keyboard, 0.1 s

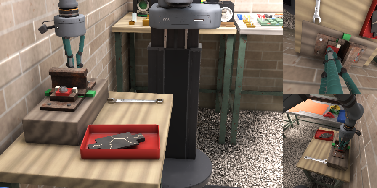R -238 378 1147, 0 100 1, 77 1 -64, 18. Base. Camera 521, 0 37 93, 100 1 0

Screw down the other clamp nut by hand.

> e3 x8
